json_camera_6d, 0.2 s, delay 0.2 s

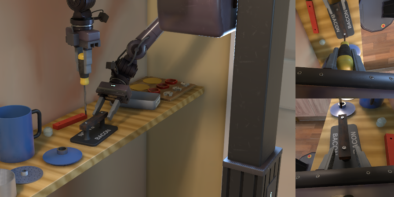R -150 54 1632, -35 78 -52, -91 -15 39, 45. L -193 -91 1476, -1 94 33, 69 25 -68, 28. Base. Camera 1500, 1 -94 -33
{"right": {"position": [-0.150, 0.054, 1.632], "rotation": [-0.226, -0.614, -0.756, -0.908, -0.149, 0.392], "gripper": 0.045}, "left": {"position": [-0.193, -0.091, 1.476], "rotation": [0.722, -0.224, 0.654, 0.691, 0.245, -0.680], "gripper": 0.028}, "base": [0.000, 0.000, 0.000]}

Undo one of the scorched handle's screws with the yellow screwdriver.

{"right": {"position": [-0.150, 0.054, 1.632], "rotation": [-0.227, -0.614, -0.756, -0.908, -0.148, 0.392], "gripper": 0.007}, "left": {"position": [-0.193, -0.091, 1.475], "rotation": [0.722, -0.224, 0.654, 0.691, 0.245, -0.680], "gripper": 0.000}, "base": [0.000, 0.000, 0.000]}
